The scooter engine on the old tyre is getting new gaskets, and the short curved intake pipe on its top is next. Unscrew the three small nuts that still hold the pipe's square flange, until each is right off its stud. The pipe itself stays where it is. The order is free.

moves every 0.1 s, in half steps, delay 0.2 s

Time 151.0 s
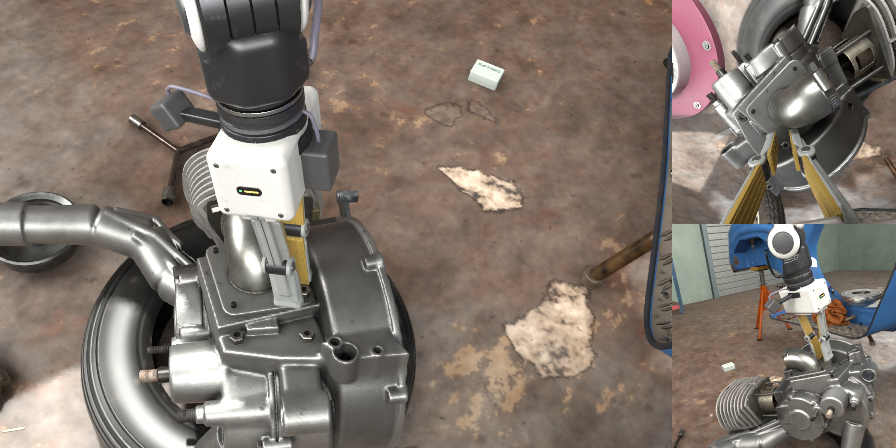C553 R501633336518597484526511596018

R501498494492434518500
R503498493490426519500
R503500493490424519500
R503500493490424517500
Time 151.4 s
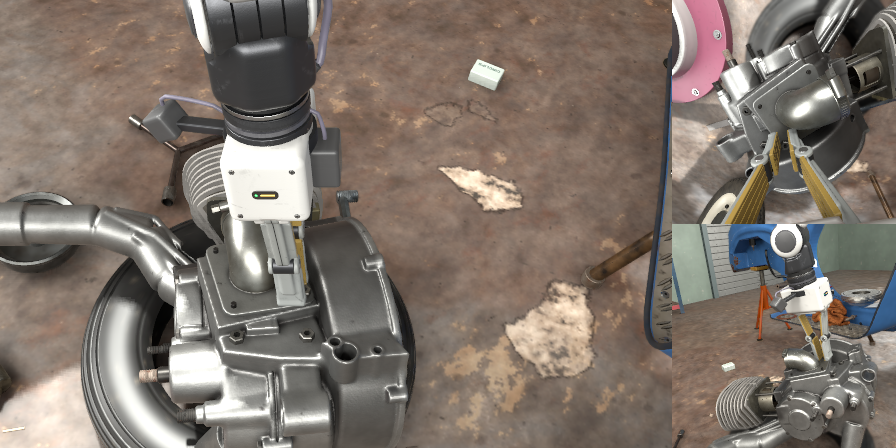C553 R501633336514598486496515599013

R503500493490422517500
R505500495490420517500
R505500495488418517510
R503500497491438512505
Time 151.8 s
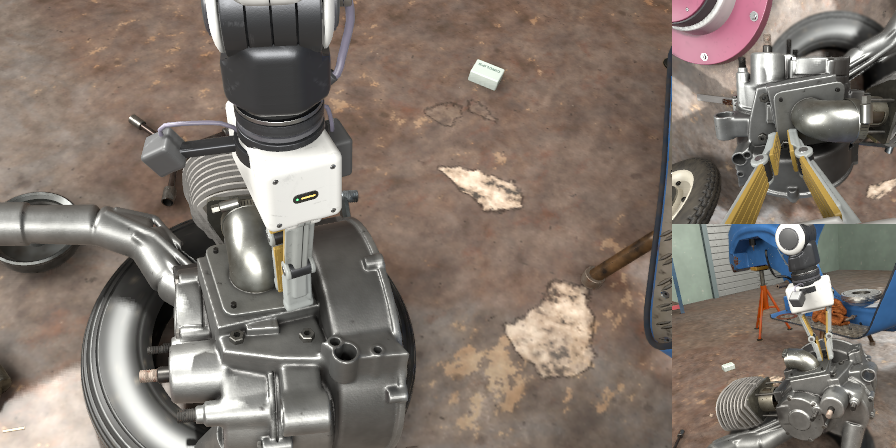C553 R502633335510599487453516587013

R502502500493466506500
R500502502499508496500
R501502504504544489500
R499500504508568484500
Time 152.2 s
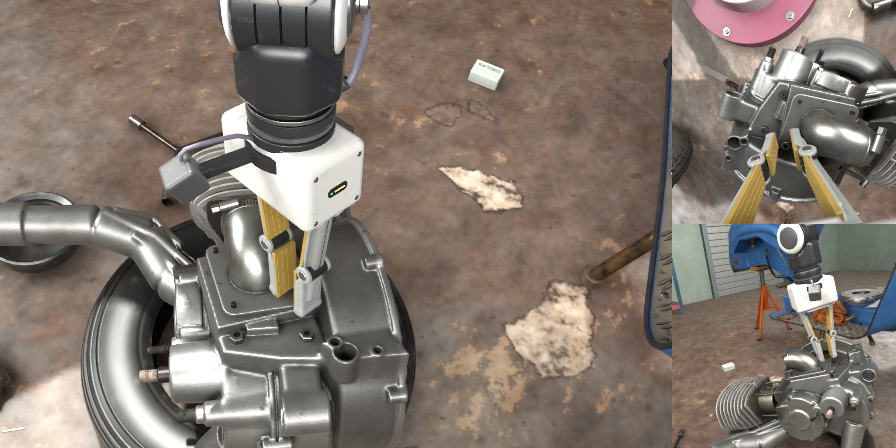C553 R502633334508599485433516572022

R499500506510578481500
R497500507510580481500
R499500506510578481500
R497500505510576481500
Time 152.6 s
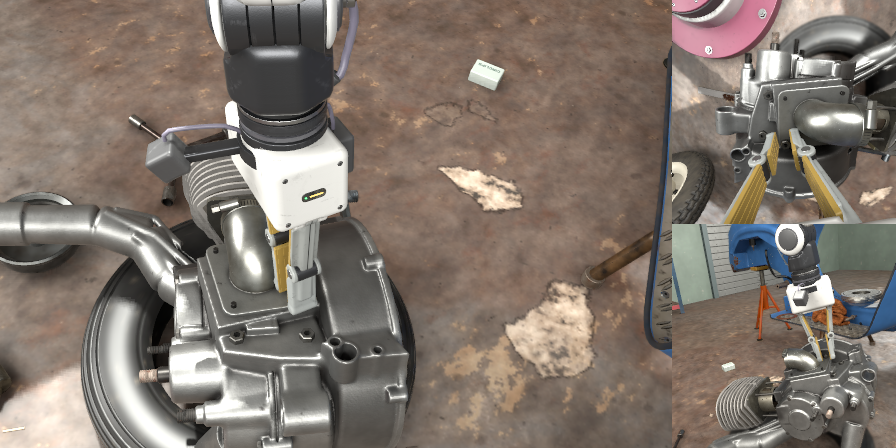C553 R502633335512598486467517593018

R497502505510576481500
R495502505510578479500
R497502505507566484500
R499500504505542488500
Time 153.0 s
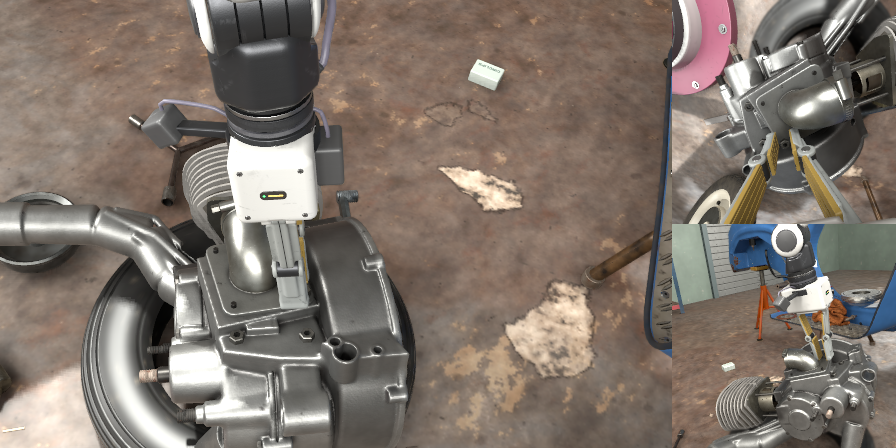C553 R501633336516598485511513599018

hold
hold
hold
hold
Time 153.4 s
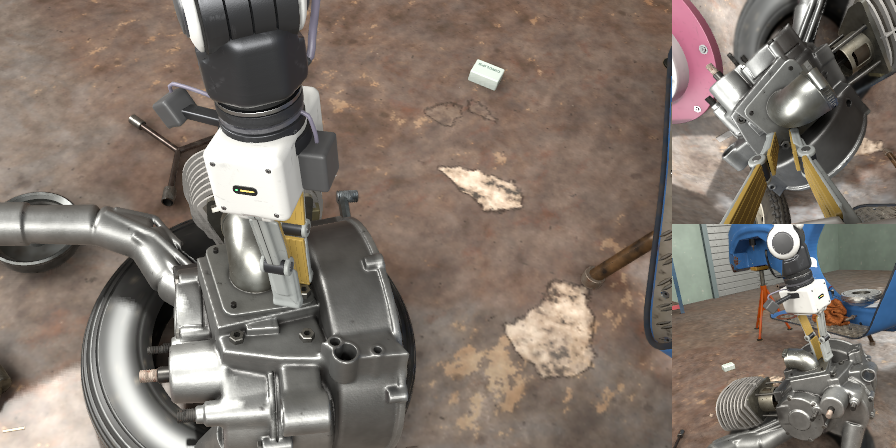C553 R501633336518597484529510595018

R500500500498496500489
R500500498499490502500
R500500498496470509500
R499500496495450514500
R501500494492434518500
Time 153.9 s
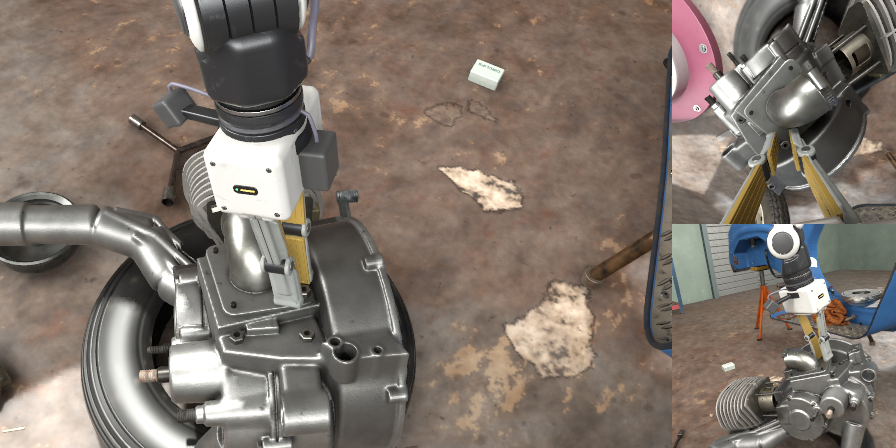C553 R501633336518597484526511596018

R501500494492426518500
R503500493490424519500
R503500493490424519500
R503500493490424517500
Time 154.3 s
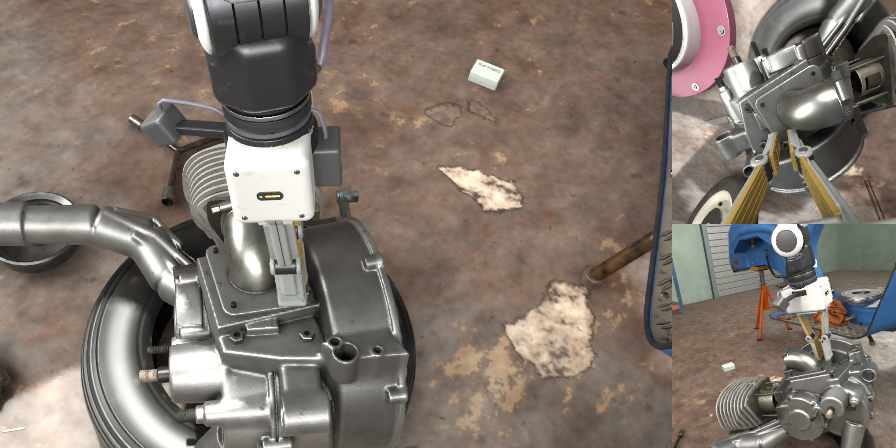C553 R501633336514598487490515598013

R503500495488420517500
R505500495487418515510
R503500497491436512505
R501500498495466505500
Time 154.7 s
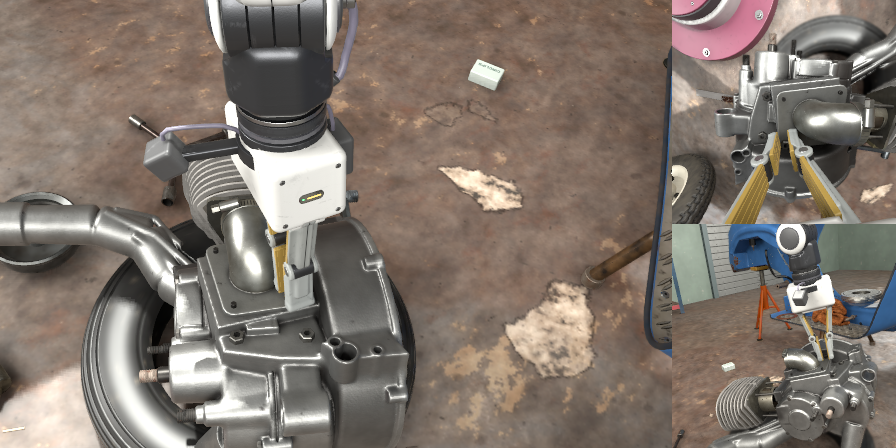C553 R502633335510599487448516584013

R500502500499506496500
R501502504504542489500
R499502506507564484500
R499502506510574481500
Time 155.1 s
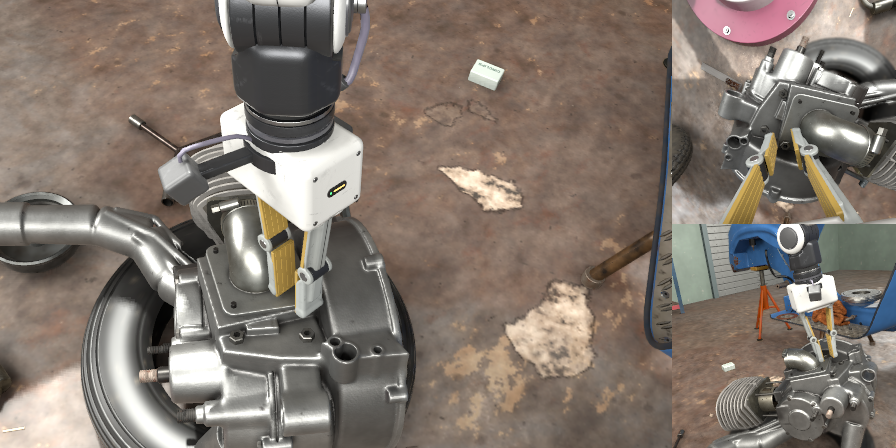C553 R502633334509599486434517573018

R497500505510574481500
R497500505508574482500
R497500505508574480500
R497500507507576478500
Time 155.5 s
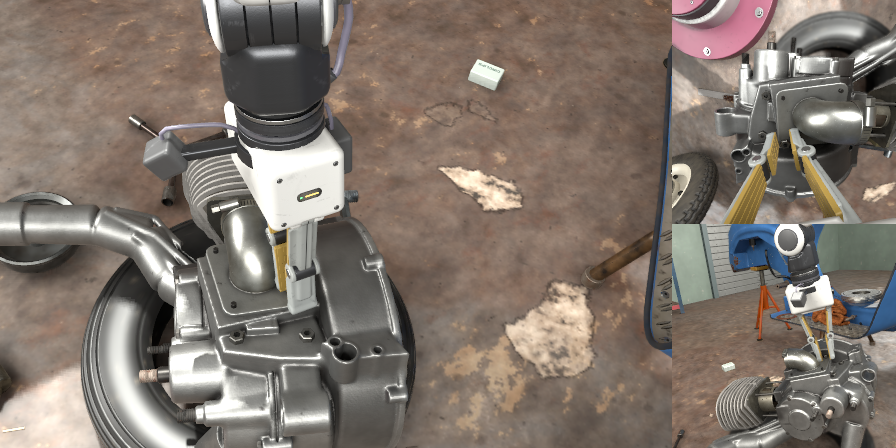C553 R502633335513598486470517594018

R497502507507578478500
R497500507508570480489
hold
R498500500501510496500
